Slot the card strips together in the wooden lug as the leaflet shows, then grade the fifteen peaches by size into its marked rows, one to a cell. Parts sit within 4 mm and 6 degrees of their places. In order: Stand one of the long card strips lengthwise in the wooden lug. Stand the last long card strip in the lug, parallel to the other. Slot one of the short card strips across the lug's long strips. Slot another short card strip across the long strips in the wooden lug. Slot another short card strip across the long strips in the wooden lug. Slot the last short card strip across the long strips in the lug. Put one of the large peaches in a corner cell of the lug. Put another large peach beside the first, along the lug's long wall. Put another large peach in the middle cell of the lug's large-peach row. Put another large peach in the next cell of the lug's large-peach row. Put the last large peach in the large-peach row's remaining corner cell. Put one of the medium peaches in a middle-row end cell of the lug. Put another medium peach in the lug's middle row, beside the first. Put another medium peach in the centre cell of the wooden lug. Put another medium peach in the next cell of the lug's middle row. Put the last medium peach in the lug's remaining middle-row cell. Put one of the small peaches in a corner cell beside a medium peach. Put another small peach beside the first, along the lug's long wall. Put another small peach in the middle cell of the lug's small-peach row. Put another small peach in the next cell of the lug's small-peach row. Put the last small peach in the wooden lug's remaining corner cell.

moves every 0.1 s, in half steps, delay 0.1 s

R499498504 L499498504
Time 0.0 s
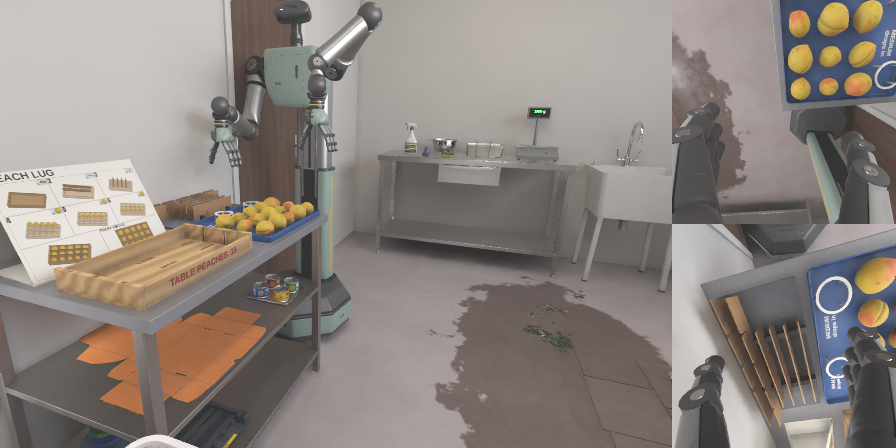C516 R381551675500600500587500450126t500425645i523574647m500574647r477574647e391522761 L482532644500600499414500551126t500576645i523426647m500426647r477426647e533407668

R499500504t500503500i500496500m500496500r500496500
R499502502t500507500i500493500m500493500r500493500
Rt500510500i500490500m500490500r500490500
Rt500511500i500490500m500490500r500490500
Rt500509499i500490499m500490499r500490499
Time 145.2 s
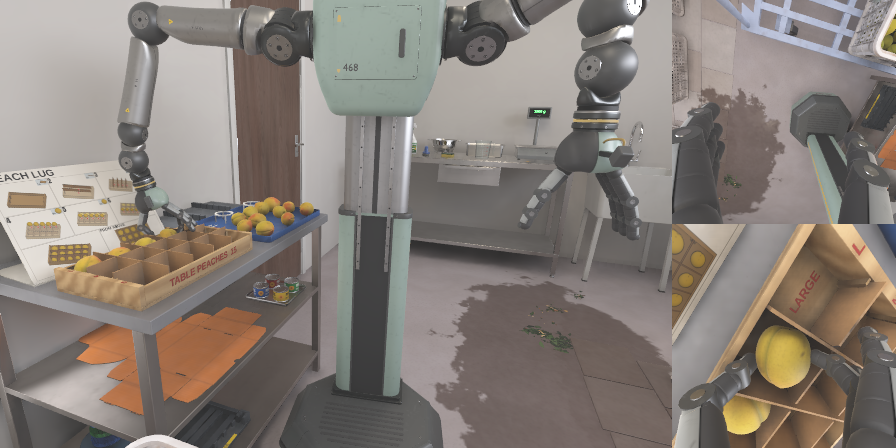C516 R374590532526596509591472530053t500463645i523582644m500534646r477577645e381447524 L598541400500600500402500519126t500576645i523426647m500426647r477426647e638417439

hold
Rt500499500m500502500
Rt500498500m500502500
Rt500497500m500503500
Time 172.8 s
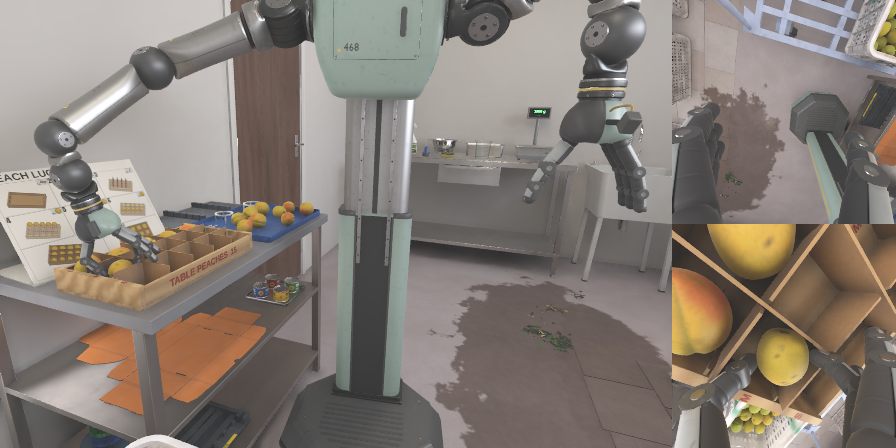C516 R374590466526596512587471539053t500463645i523587641m500534647r477578645e388475506 L598530400500600500402500519126t500576645i523426647m500426647r477426647e638406439

R496452499t500497500i500501500m500504500
R501436504t500494500i500508494m500507500r500510495
R509440521500494500500i500512492r500515491
R520462542501488498500i500512492r500519488
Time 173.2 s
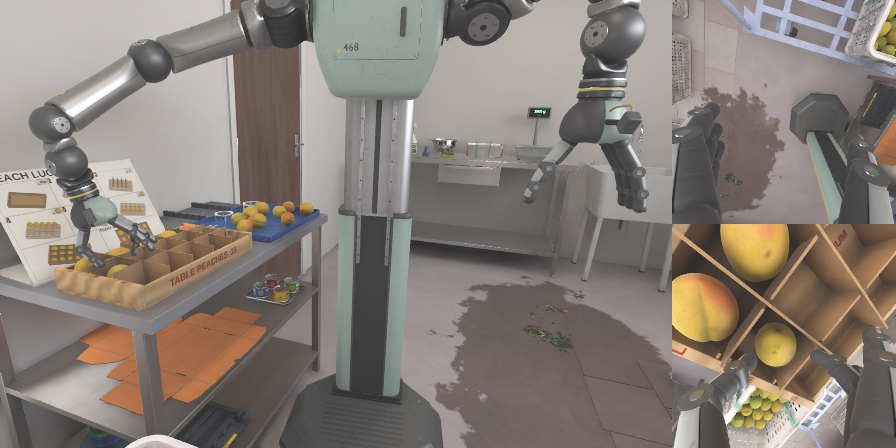C516 R372581466526596512588471539059t500461645i523587641m500537647r477580644e385469510 L598530400500600500402500519126t500576645i523426647m500426647r477426647e638406439

R531484564501484498500i500510492
R538494582500478500500i500506495r500510492
R543498594500474500500m500501500r500506495
R546498599501474498500
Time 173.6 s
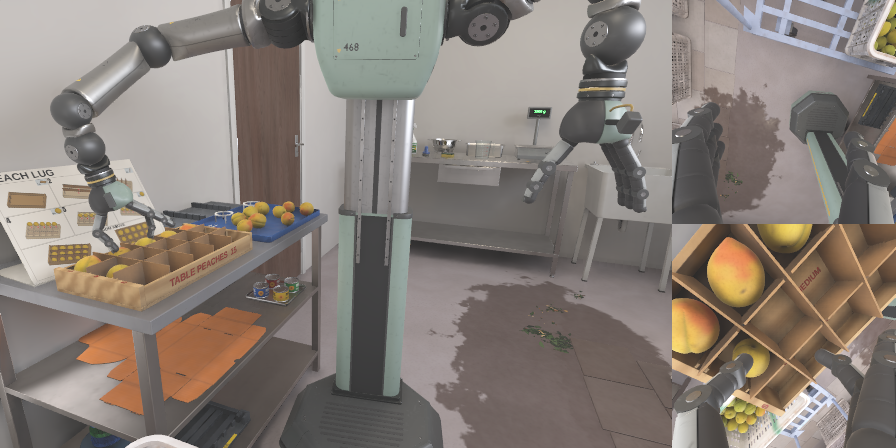C516 R379576482524596516581471552067t500457645i523599633m500541646r477599632e382456524 L598530400500600500402500519126t500576645i523426647m500426647r477426647e638406439

R545498597501474498500i500503497
R545498597501474498500
R544498599501474498500
R545498597500474500500i500503497
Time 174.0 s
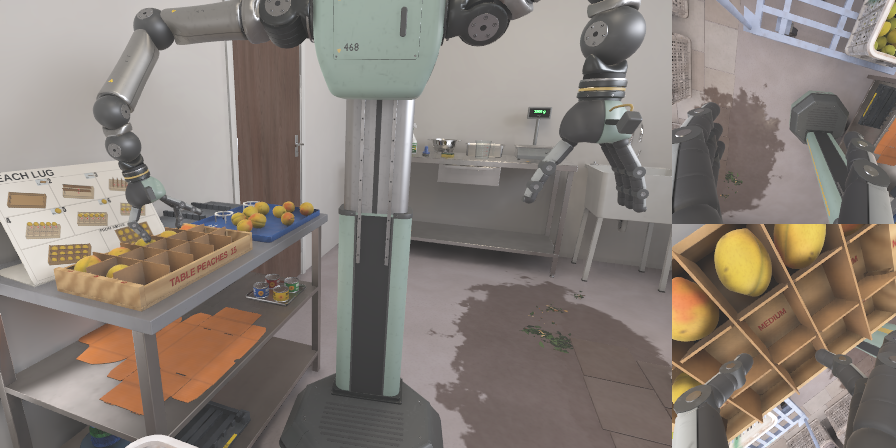C516 R389577503521596521568470567067t500457645i523600631m500542646r477602629e382445532 L598530400500600500402500519126t500576645i523426647m500426647r477426647e638406439

R546500599500474500500
R544500599500474500500
R544498600500474500500
R544498599500474500500
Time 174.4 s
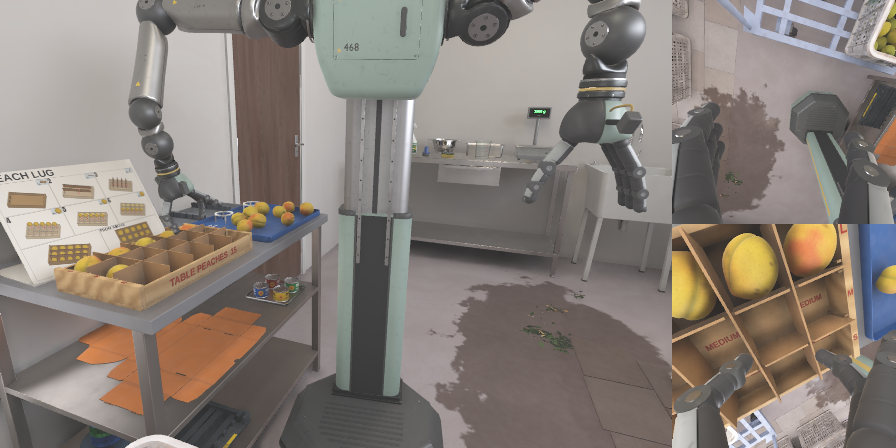C516 R399577525516596525553471579067t500457645i523600631m500542646r477602629e383437535 L598530400500600500402500519126t500576645i523426647m500426647r477426647e638406439

R545498597501472498500
R543498596501474498500
R544498599500474500500
R544500599500474500500
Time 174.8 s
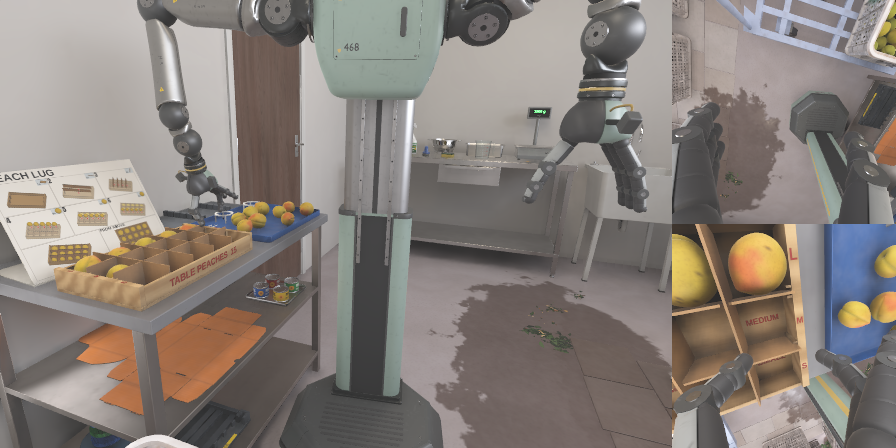C516 R408577546511595528536470588067t500457645i523600631m500542646r477602629e383434536 L598530400500600500402500519126t500576645i523426647m500426647r477426647e638406439

R544500599500474500500
R544500599500474500500
R544498599500474500500
R544498599500474500500
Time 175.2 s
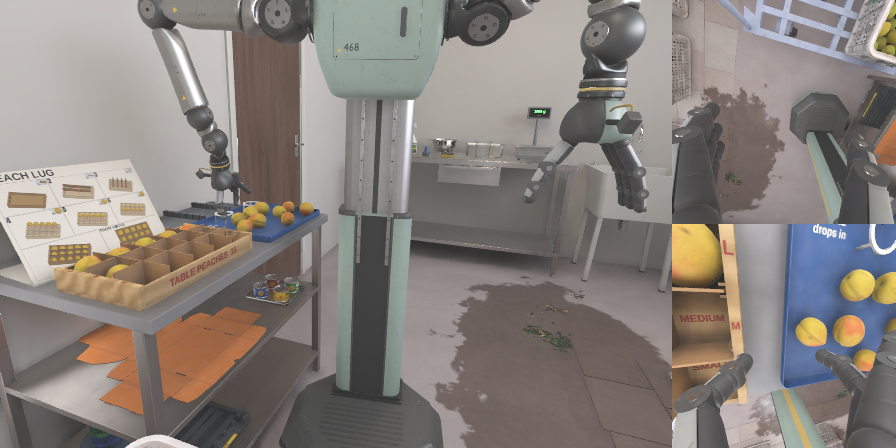C516 R416577565506595530520470593067t500457645i523600631m500542646r477602629e383437536 L598530400500600500402500519126t500576645i523426647m500426647r477426647e638406439

R542498598500474500500
R542500598500472500500
R539504589499476502500
R533510573499480502500
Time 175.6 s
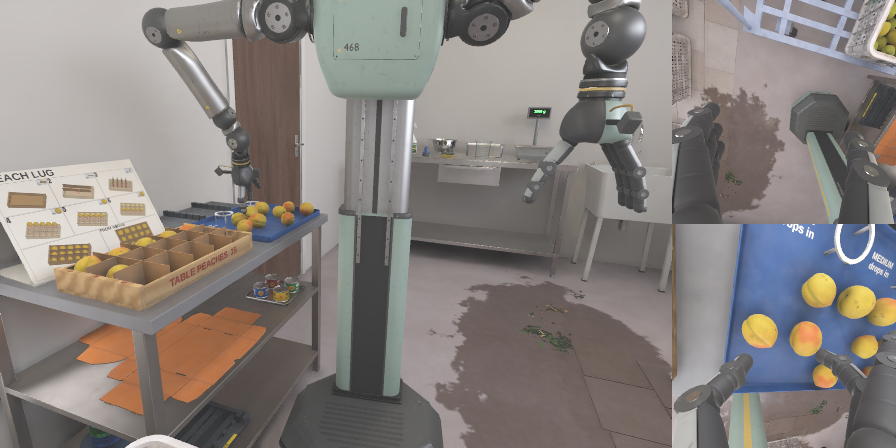C516 R426577587501595530500470595067t500457645i523600631m500542646r477602629e383449539 L598530400500600500402500519126t500576645i523426647m500426647r477426647e638406439

R522520549500486500500
R512532524500494500500
R504528509e506530500
R501514502
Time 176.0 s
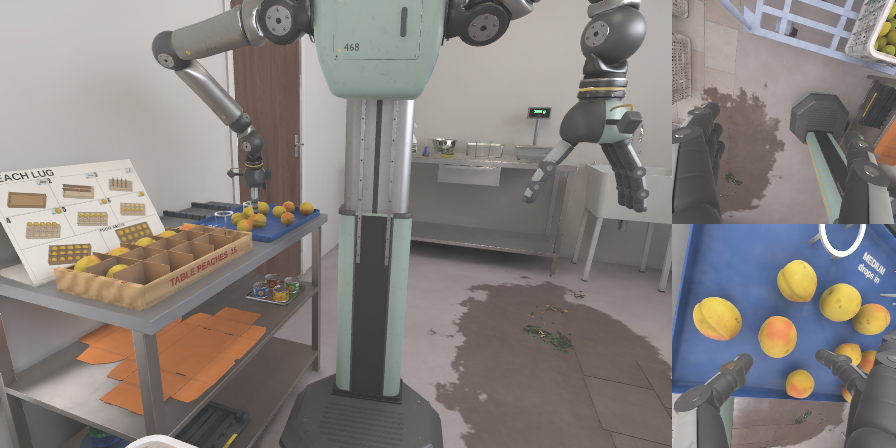C516 R431583598497595530490470595067t500457645i523600631m500542646r477602629e387462543 L598530400500600500402500519126t500576645i523426647m500426647r477426647e638406439

hold
hold
hold
hold
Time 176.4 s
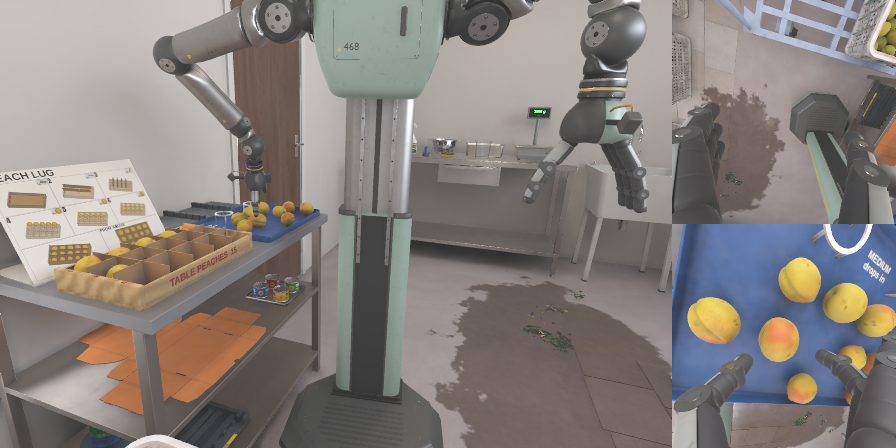C516 R431584598497595530490470595067t500457645i523600631m500542646r477602629e387463543 L598530400500600500402500519126t500576645i523426647m500426647r477426647e638406439

hold
R499500502
hold
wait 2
R499512504
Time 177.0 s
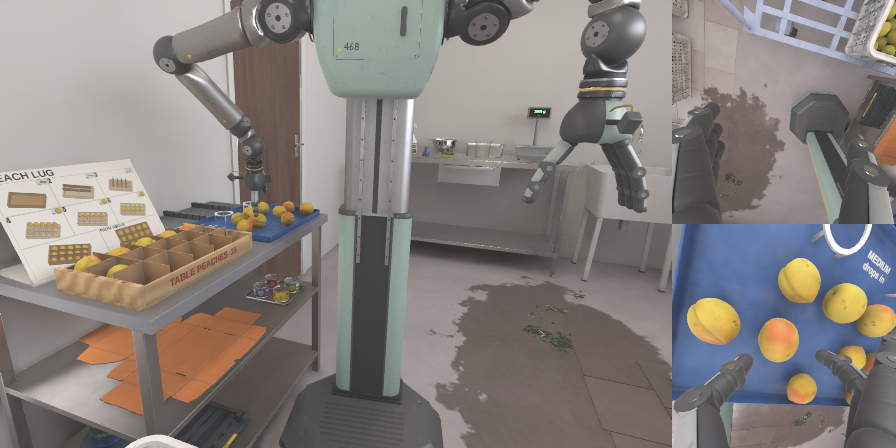C516 R431584598497595530490470595067t500457645i523600631m500542646r477602629e387463543 L598530400500600500402500519126t500576645i523426647m500426647r477426647e638406439

R498524506
R498538506
R500544508t500502500i500502498m500498500
R499540510t500505500m500495500
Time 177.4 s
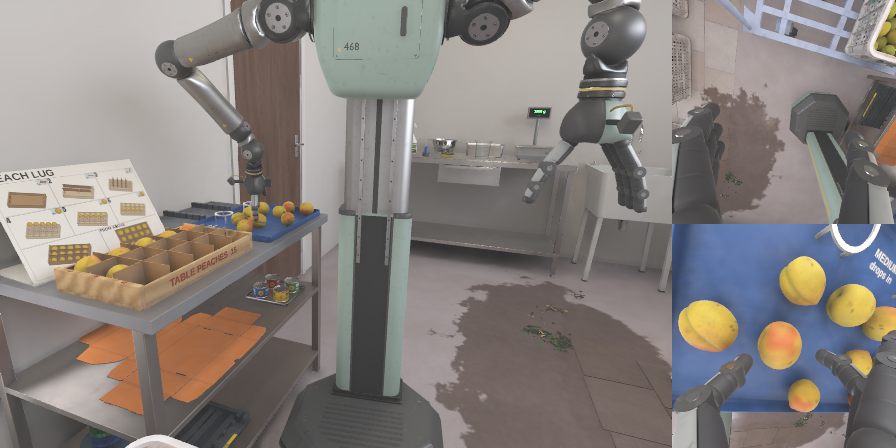C516 R430589599497595530490470595067t500457645i523600631m500542646r477602629e388466543 L598530400500600500402500519126t500576645i523426647m500426647r477426647e638406439

R500528508t500509500m500491500
R502514507t500511500m500489500
R501504504t500504500m500497500
Rt500503499i500502498m500494499r500499501
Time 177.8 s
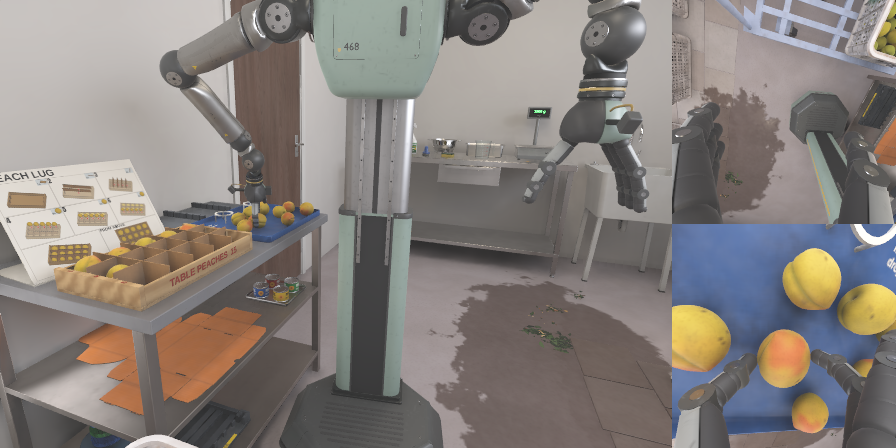C516 R430595600497595530490470595054t500463645i523600632m500535647r477602629e390472544 L598530400500600500402500519126t500576645i523426647m500426647r477426647e638406439

Rt500508498i500499501m500485497r500495504
Rt500512497i500496503m500479495r500494505
Ri500494505r500494505
R502502501t500514497i500493505m500479495r500494505
